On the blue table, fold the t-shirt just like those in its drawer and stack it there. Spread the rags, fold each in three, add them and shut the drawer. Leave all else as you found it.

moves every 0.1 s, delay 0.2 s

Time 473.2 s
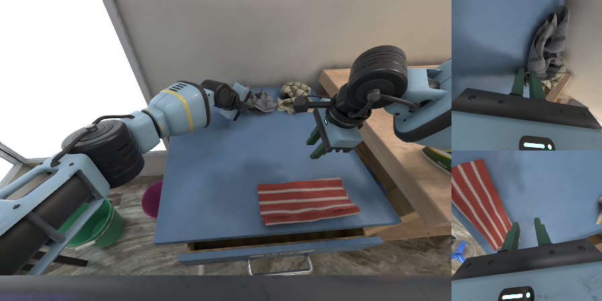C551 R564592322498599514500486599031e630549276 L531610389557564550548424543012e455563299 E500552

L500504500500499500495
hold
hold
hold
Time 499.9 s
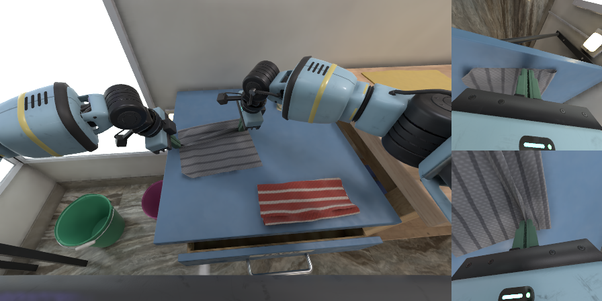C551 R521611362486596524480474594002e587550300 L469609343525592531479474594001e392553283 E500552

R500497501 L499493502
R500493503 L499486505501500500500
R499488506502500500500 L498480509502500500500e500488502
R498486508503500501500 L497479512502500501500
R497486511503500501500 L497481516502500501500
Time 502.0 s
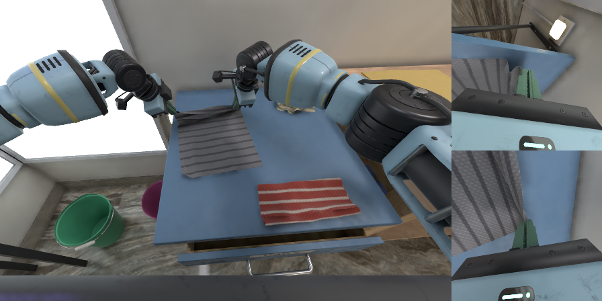C551 R516603382484592536481461590002e573548302 L462599371522588543481461590001e400549289 E500552

R505502477495500499500 L506504473495500499500e491496494
R505507477496500499500e516498498 L506509474495500499500e494499495
R505511479496500500500 L505514477496500499500
R504515482496500500500 L504519480496500499500
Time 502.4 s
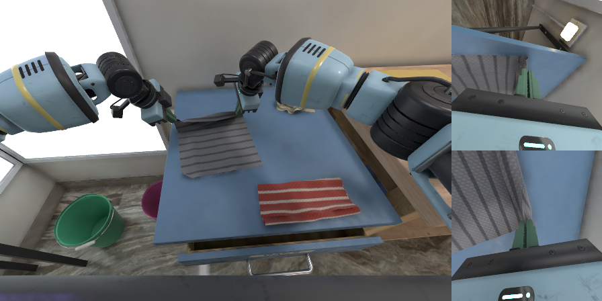C551 R519602372485594531480467592002e582546301 L465599359524590537480467592001e395548286 E500552

R503518484496500499500 L503521483496500499500
R502515488497500499500 L503517487497500499500
R502511492497500499500 L502512492498500500500
R501506496 L501507496
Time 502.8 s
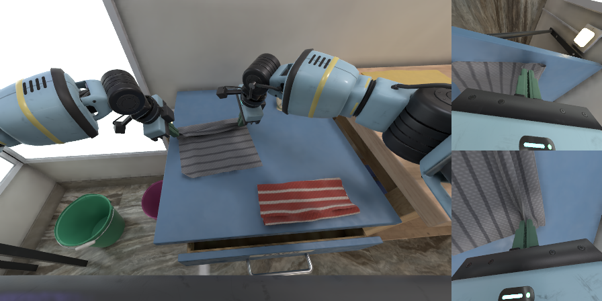C551 R520609364486596526480472594002e587548300 L467606350525591532480472594001e393551284 E500552

L500503499499500500500
R500501500
hold
hold
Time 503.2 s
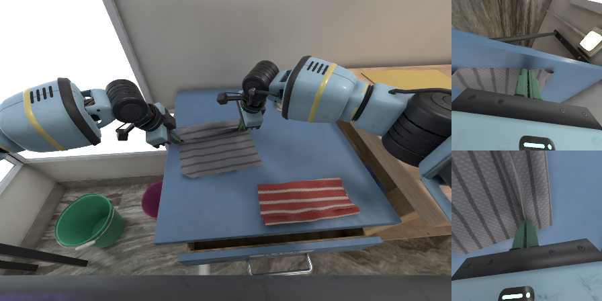C551 R521612362487596523480474595002e587549300 L467610348525592530480474595001e393553284 E500552

R500499501498500500500 L500498501498500500500
R500497501495500499500 L500496502495500499500
R500494502492500498500 L500494502492500498500
R499493502491500498500 L499494502491500498500
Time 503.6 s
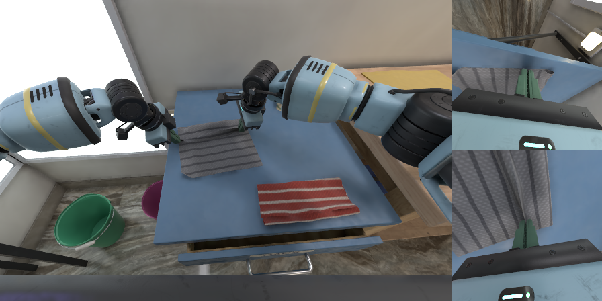C551 R521611362487597521480477595002e586549300 L467609348525593528480477595001e394552285 E500552

R499494502493500499500 L499495502492500498500
R500496501495500499500 L500496501494500499500
R500498500497500499500
R500499500
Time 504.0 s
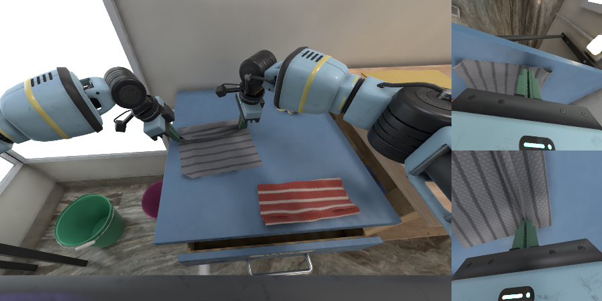C551 R521609362489599510479488597002e579548301 L467607349528595517479489597001e396551287 E500552

L500500500
hold
hold
R500499498499500500519 L501499498499500499520
